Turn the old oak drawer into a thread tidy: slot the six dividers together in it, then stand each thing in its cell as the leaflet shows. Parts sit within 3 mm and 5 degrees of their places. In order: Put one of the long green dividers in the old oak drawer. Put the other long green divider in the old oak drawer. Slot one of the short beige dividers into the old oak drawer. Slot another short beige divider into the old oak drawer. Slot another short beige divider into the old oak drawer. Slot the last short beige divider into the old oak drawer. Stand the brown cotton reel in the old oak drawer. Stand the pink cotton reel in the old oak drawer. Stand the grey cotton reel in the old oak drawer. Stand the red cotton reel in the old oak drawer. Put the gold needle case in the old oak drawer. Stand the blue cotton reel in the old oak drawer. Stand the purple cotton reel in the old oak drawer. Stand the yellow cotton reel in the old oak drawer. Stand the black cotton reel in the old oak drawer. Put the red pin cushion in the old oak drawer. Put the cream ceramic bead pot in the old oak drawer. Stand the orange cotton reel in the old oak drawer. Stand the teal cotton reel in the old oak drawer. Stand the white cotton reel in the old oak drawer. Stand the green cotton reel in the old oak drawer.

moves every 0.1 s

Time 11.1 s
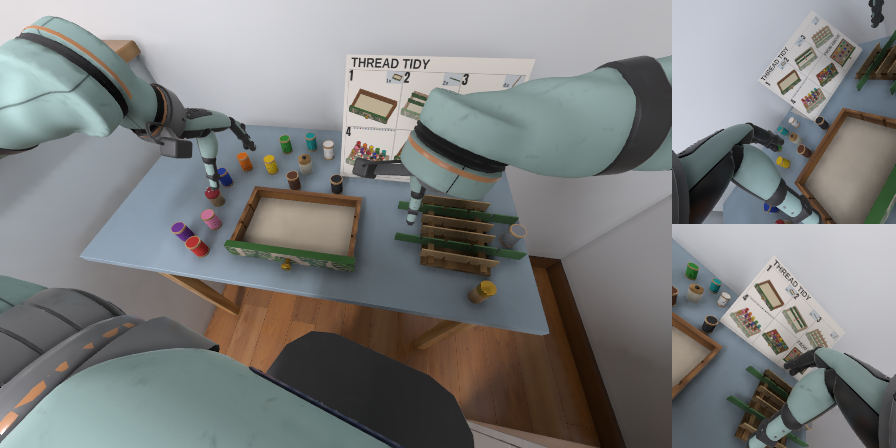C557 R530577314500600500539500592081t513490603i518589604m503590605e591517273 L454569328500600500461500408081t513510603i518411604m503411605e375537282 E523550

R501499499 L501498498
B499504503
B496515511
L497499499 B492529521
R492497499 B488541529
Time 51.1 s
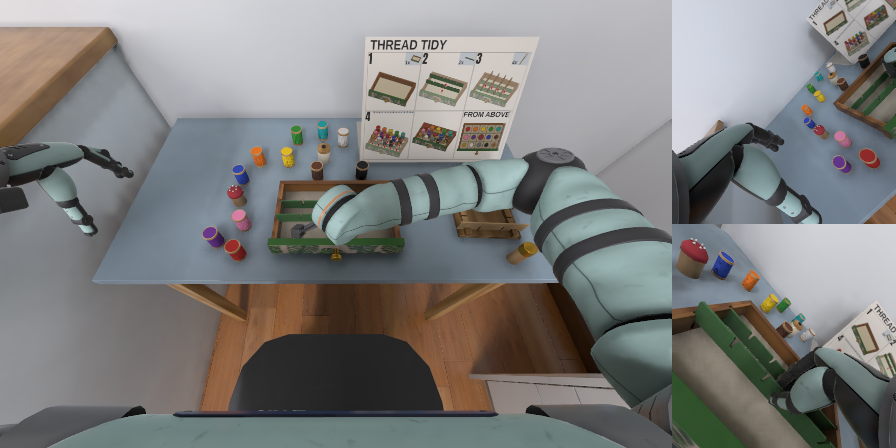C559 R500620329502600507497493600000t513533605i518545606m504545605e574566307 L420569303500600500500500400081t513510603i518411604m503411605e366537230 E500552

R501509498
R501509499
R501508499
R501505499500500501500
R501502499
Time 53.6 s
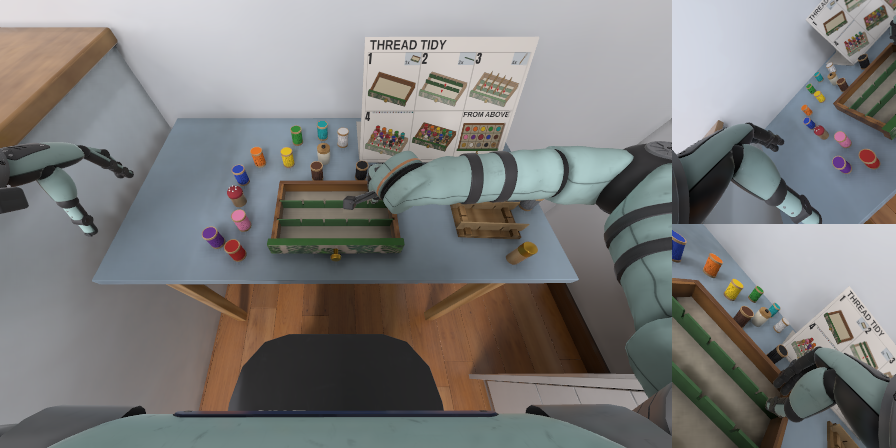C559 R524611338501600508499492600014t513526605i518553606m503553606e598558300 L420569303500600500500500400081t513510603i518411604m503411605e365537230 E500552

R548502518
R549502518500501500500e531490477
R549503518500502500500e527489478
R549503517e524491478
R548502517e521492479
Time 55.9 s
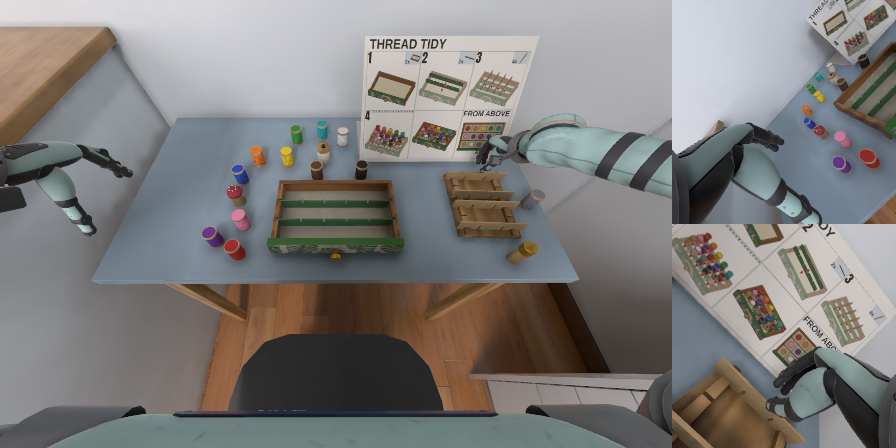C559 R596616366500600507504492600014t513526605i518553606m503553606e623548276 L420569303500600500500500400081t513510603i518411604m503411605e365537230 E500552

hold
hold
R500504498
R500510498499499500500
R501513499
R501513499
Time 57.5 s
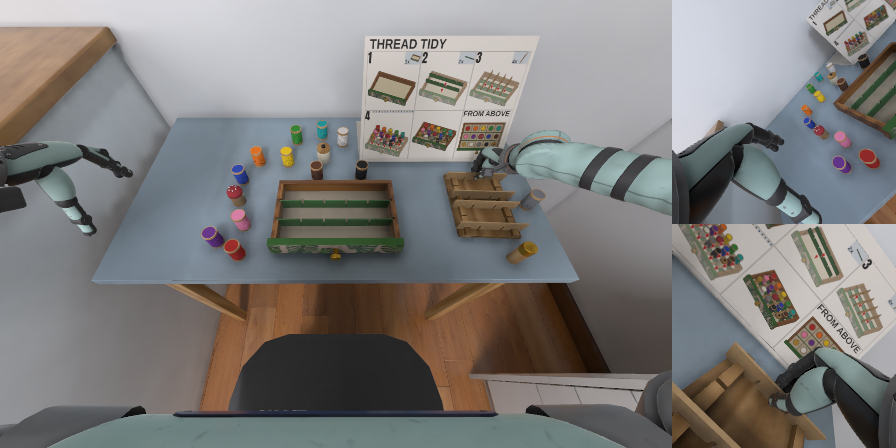C559 R596625366500600506503494600000t513532605i518545606m503545606e622553277 L420569303500600500500500400081t513510603i518411604m503411605e365537230 E500552

R500487499t500503499i499497499m500500499
R497478498t501507497i499495498m500499498
R494469497
R486470495500496500500t501509497i500493498m500496499
R473481492500489500500
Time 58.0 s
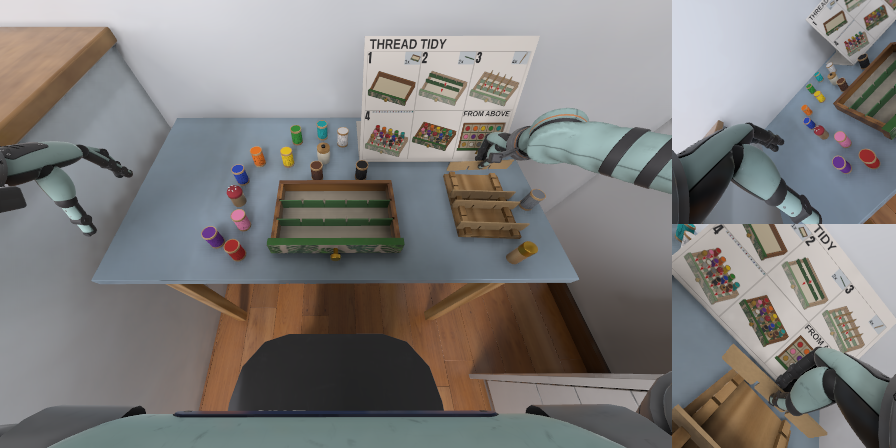C559 R591612364500600507499493600000t513533604i518544606m503545605e624547275 L420569303500600500500500400081t513510603i518411604m503411605e365537230 E500552

R464491490500484500500
R459496489500482501500e496497506
R457498488500482501500
R456498487500482500500
R456499487499483500500
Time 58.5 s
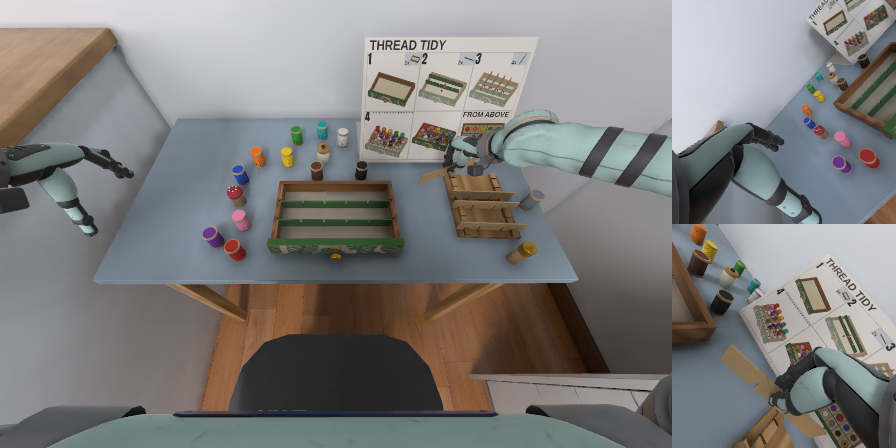C559 R568611359498600507466493594000t513533605i519543606m503545606e622546278 L420569304500600500500500400081t513510603i518411604m503411605e365537230 E500552

R456499488499483501500
R456498488500482501500
R456498488500482500500
R457499488500483500500
R457499487500483501500
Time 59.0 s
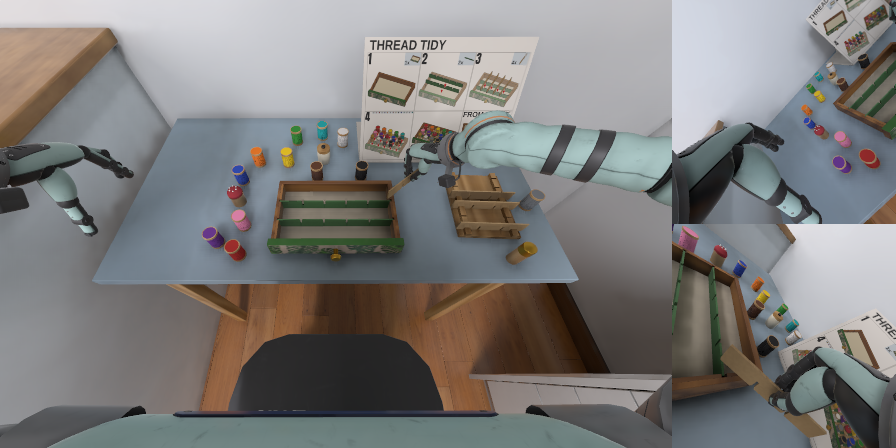C559 R544612352496600505437494577000t513533605i519543606m503545606e616549286 L420569303500600500500500400081t513510603i518411604m503411605e365537230 E500552

R457499487500482501500
R457498487500483500500e480502519
R457498488500483500500e478502520
R456498488500482501500e476505519
R456499488500483501500
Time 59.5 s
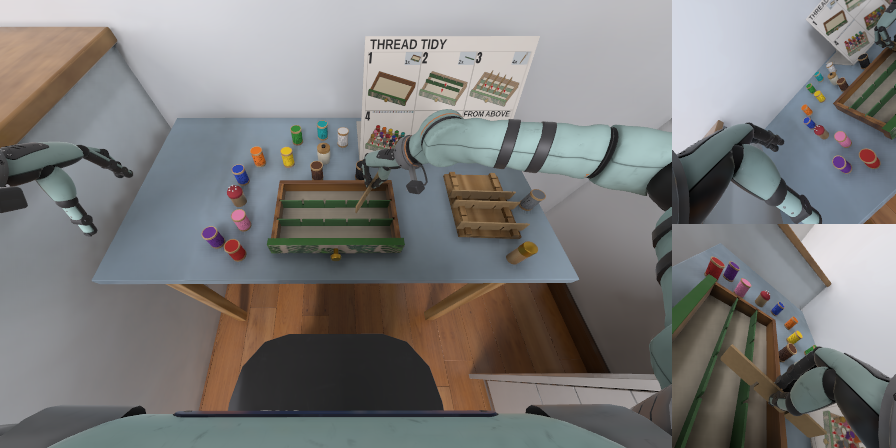C559 R519611346494600504415493552000t513533605i519543606m503545606e605551296 L420569303500600500500500400081t513510603i518411604m503411605e366537230 E500552

R457498488500483500500
R457499487500483500500
R457498487500483501500
R457498488500482501500
R457498488500482500500
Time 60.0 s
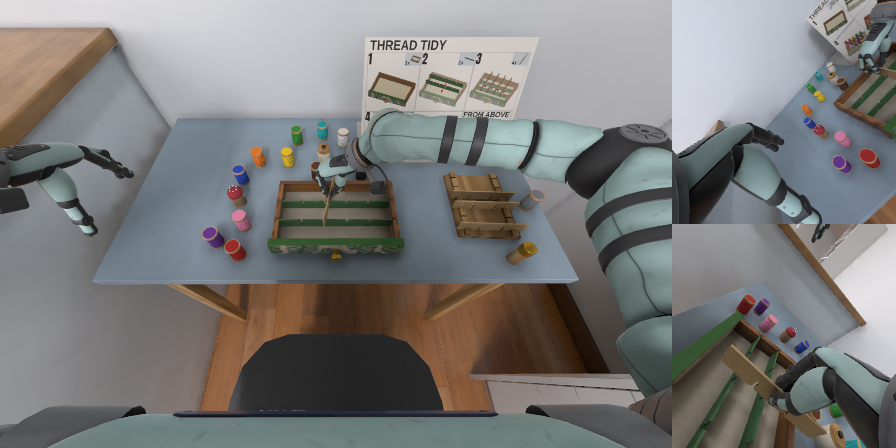C559 R494612340494600501402494520000t513533605i519543606m503545606e587555305 L420569303500600500500500400081t513510603i518411604m503411605e366537230 E500552

R460499488500483501500
R466500489500484501500
R475503492501489501500
R485506495501495500500
R494506496
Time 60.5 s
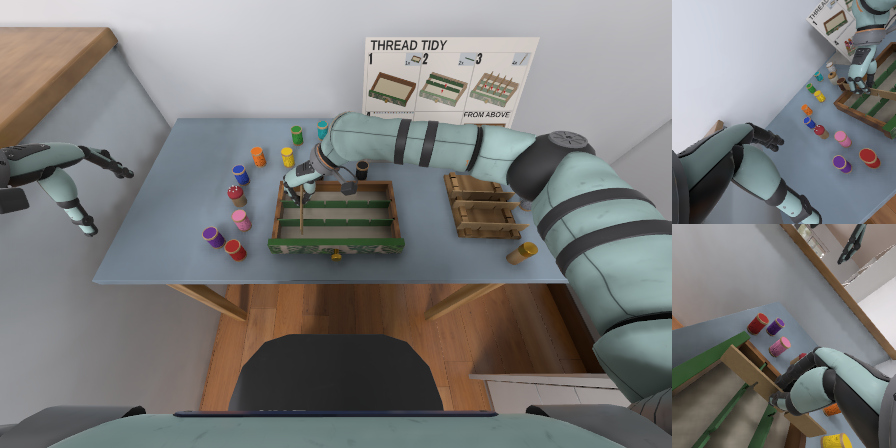C559 R480614336494600500400494499000t513533605i519543606m503545606e572560309 L420569303500600500500500400081t513510603i518411604m503411605e366537230 E500552

R499502498
hold
R501499499
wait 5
R502498499
hold
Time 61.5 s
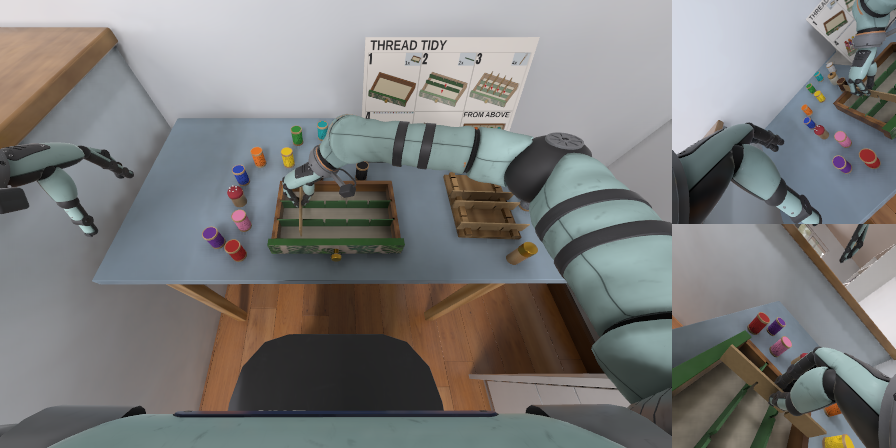C559 R480615336494600500400494500000t513533605i519543606m503545606e572561309 L420569303500600500500500400081t513510603i518411604m503411605e366537230 E500552

hold
hold
R502500500500502501500
R502501500500504502500
R502501499500504502500t502508498m501496498
R502500499500503502500
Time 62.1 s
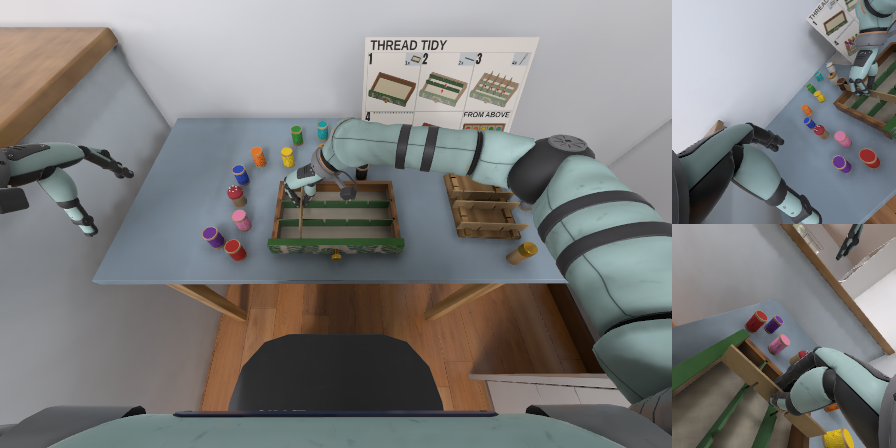C559 R480616336492600500400492504000t513532605i519543606m503545606e573562308 L420569303500600500500500400081t513510603i518411604m503411605e366537230 E500552

R501499499
R501498499500501500500
hold
hold
hold
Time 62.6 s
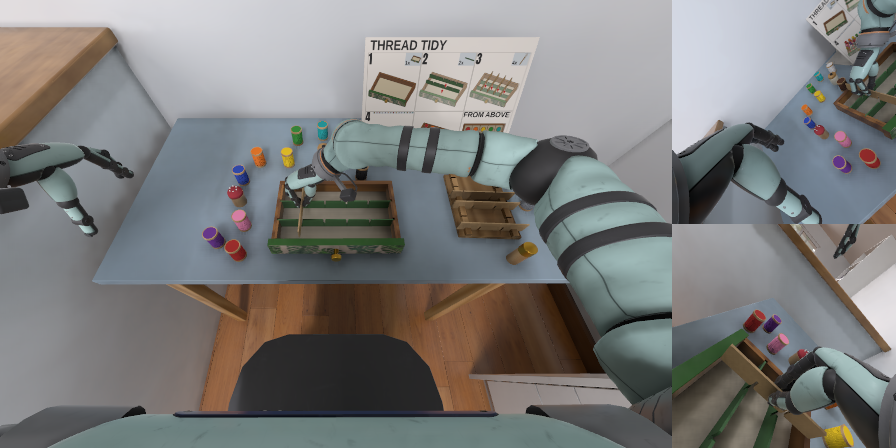C559 R480616336491600500401491506000t513532605i519543606m504544605e574562308 L420569303500600500500500400081t513510603i518411604m503411605e366537230 E500552

R500499499499499499500
R499501500499498498500
R499503500
R500505499
R501506498
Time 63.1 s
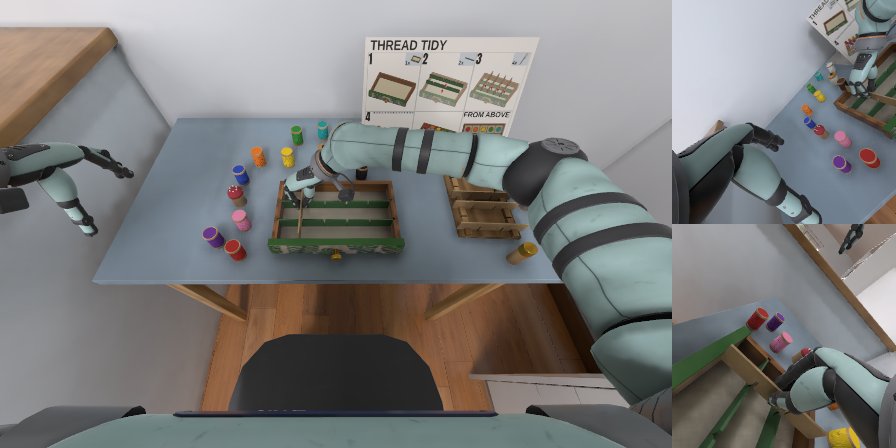C559 R480618336493600499400493504000t513532605i519543606m504544605e572563308 L420569303500600500500500400081t513510603i518411604m503411605e366537230 E500552

R502506498
R501503499
hold
hold
hold
hold
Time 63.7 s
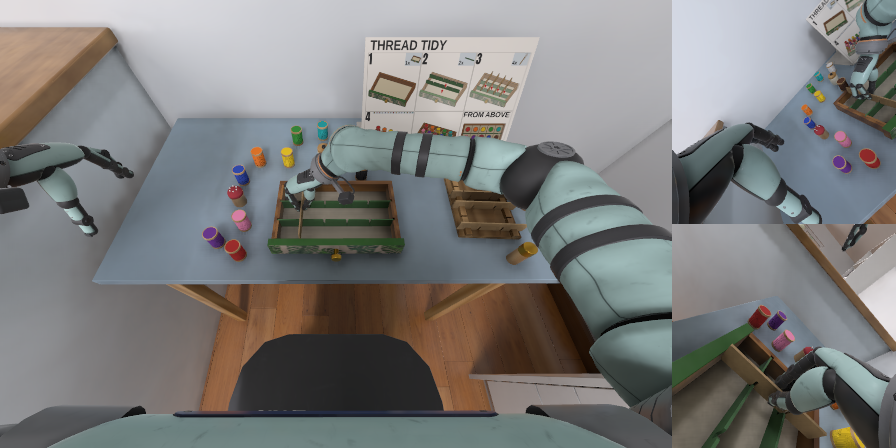C559 R480620336493600499400493504000t513532605i519543606m504544605e572564308 L420569303500600500500500400081t513510603i518411604m503411605e366537230 E500552

R501502499
R501506499
R501508499500500499500
R501509499
R501508499e497503500
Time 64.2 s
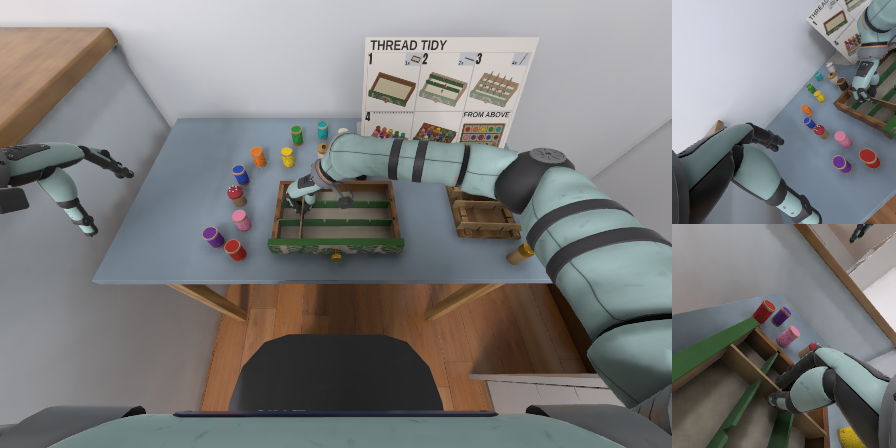C559 R480624336494600499400494504000t513532605i519543606m504544605e571566308 L420569303500600500500500400081t513510603i518411604m503411605e366537230 E500552

R501505499
hold
R501499499
Rt502509497m500497499
hold
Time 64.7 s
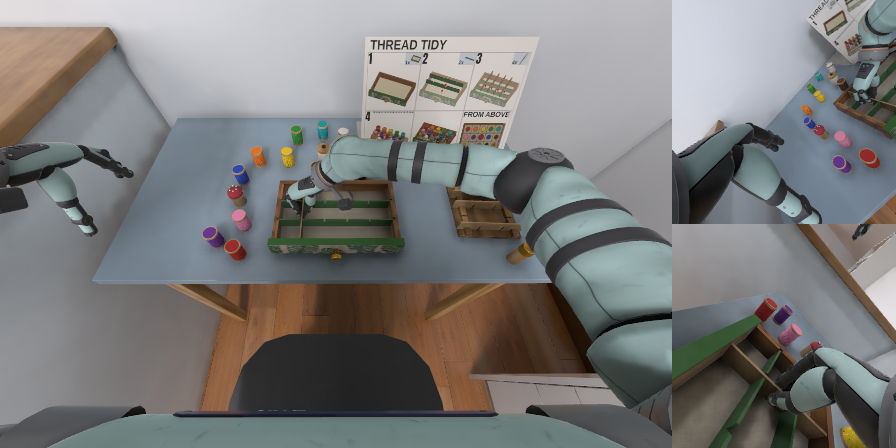C559 R480625336494600499400494504000t513532605i519543606m504544606e570566308 L420569303500600500500500400081t513510603i518411604m503411605e366537230 E500552

hold
Rt501505499i499497499m500499499
R501498499t499500500i500499500m500500499
Rt500499500i500501500m500501500
Rt500498500i500501500m500502500
Rt500498500i500502500m500502500
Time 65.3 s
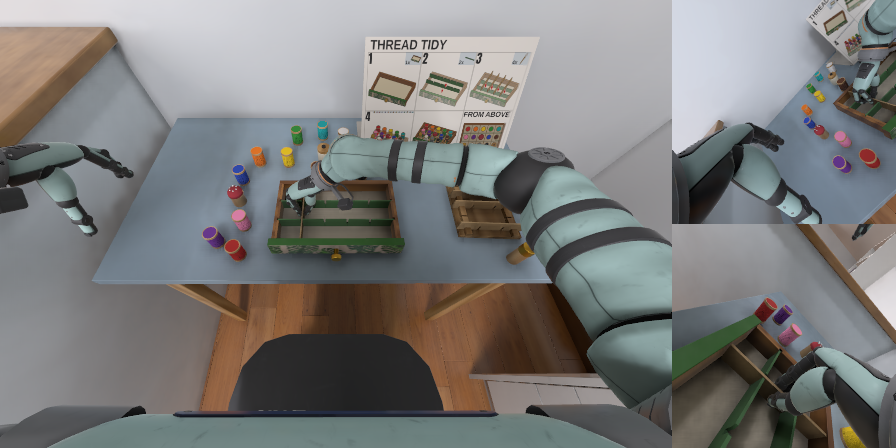C559 R480625336494600499400494504002t513530605i518543606m504546605e570566308 L420569303500600500500500400081t513510603i518411604m503411605e366537230 E500552

R501497499t500498500i501507501m500503500
R501491499t500494499i500509499m500506500
R502482499t500495499i500513499
R506472499t500498500i499507499
R511467500499502500500i499503500
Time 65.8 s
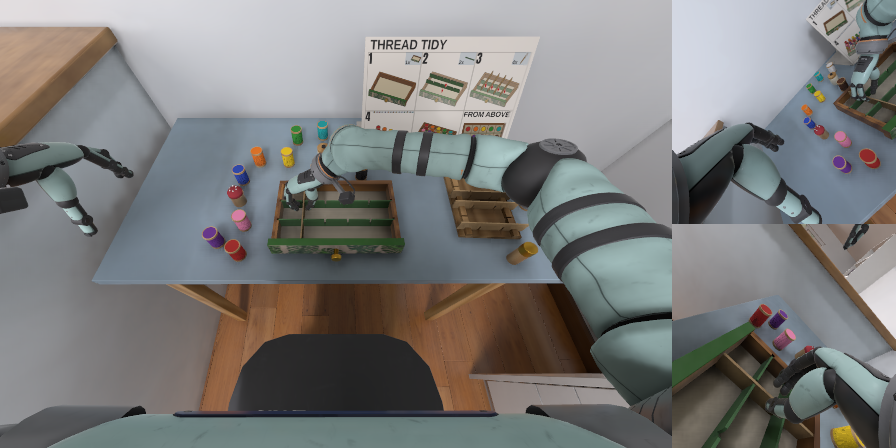C559 R481618336494600499400494505015t513525605i518554605m504552605e572562308 L420569303500600500500500400081t513510603i518411604m503411605e366537230 E500552

R523476502499508500500t500501500m499501500
R536489503500514500500
R544496504500517500500
R547499505500518500500
R547501505500518500500e536489485
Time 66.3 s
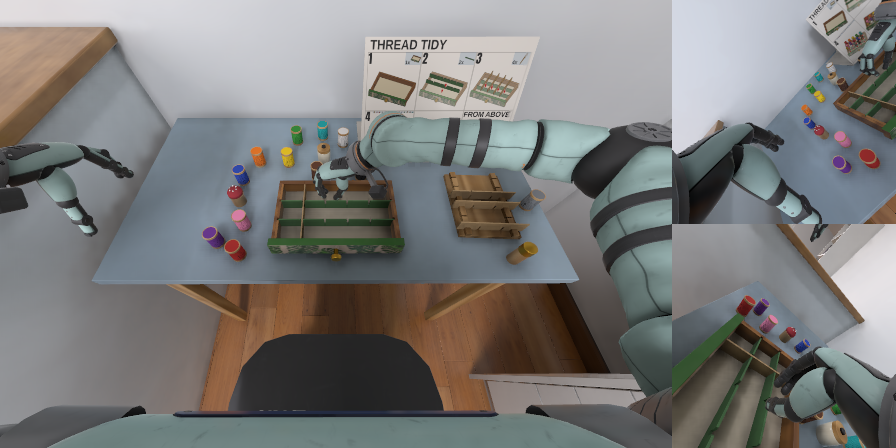C559 R500612339493600501405493530015t513526605i517553606m503553605e591554304 L420569303500600500500500400081t513510603i518411604m503411605e366537230 E500552

R547502504500518500500
R547501504500518500500
R547501504499518499500
R547501505499518499500
R547502505500518499500
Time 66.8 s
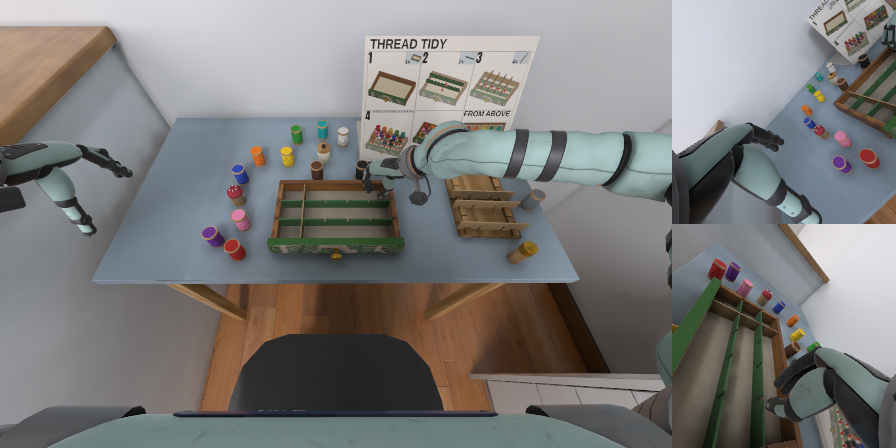C559 R526613342494600502421494561015t513526605i517553606m503553605e609550293 L420569303500600500500500400081t513510603i518411604m503411605e366537230 E500552

R547502505500518499500
R547501505500518500500
R547500505501518500500
R546501505501518499500
R546501505500518499500
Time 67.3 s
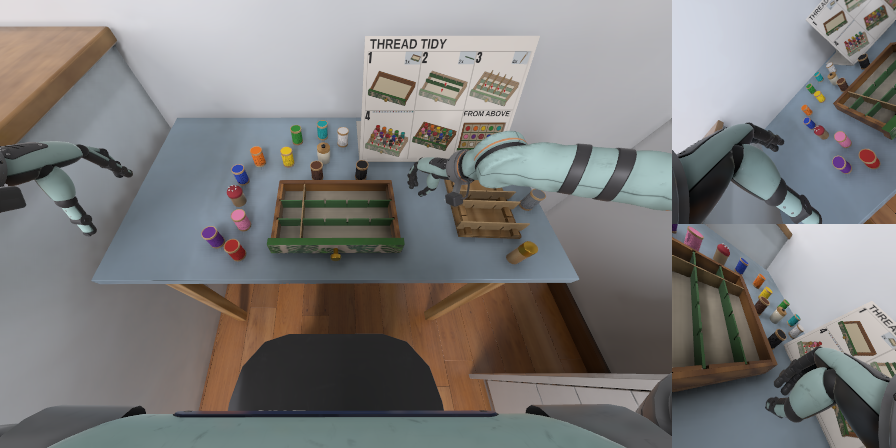C559 R552614345496600505447493585015t513526605i517553606m503553605e621548279 L420569303500600500500500400081t513510603i518411604m503411605e365537230 E500552

R547501505500518499500
R547501505500518500500
R547501505500518500500
R547501505500518499500
R546501505500518499500
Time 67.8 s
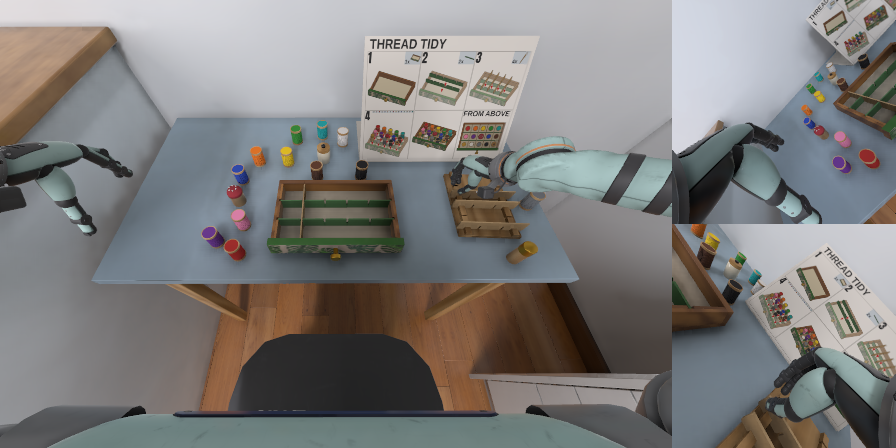C559 R578615348498600506479494598015t513526605i517553606m503553605e627545269 L420569303500600500500500400081t513510603i518411604m503411605e365537230 E500552

R542501504501516499500e504494491
R536500504501514499500
R527499503500511499500
R517500501500507500500
R508499500
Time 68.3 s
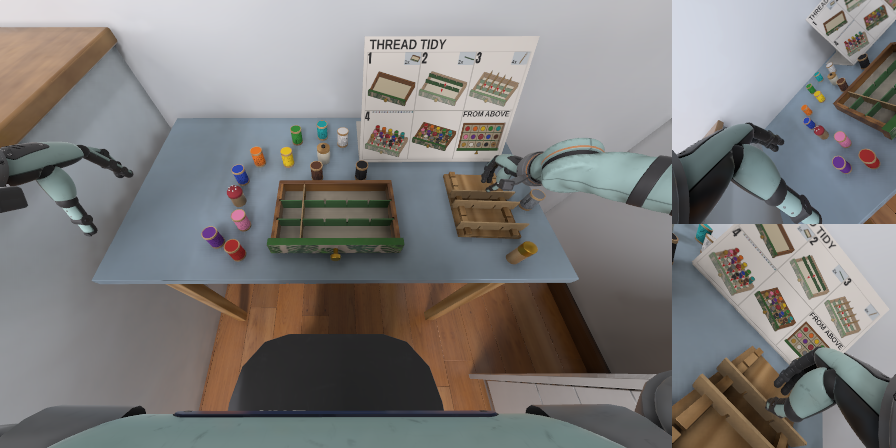C559 R595617350499600506503494600015t513526605i517553606m503553605e629544265 L420569303500600500500500400081t513510603i518411604m503411605e365537230 E500552

R502498499500501499500
hold
hold
hold
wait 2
R499499499
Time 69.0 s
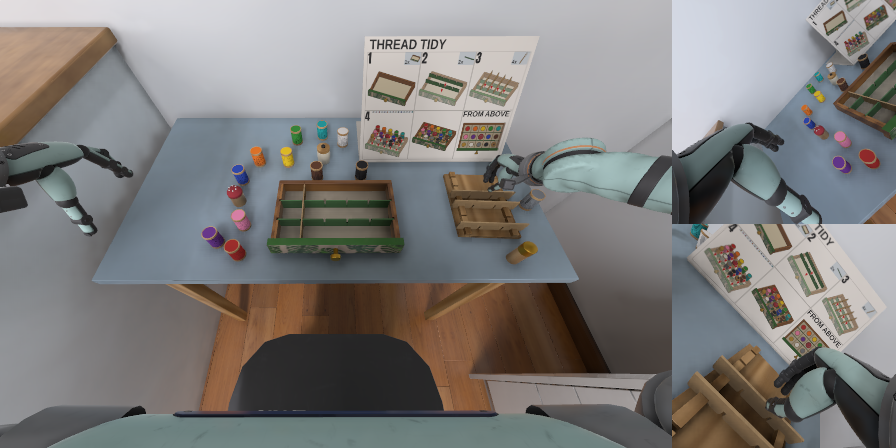C559 R596616350500600506503494600015t513526605i517553606m503553605e629544265 L420569303500600500500500400081t513510603i518411604m503411605e365537230 E500552

R498499499
hold
hold
hold
R500504499
R500509498501500500500
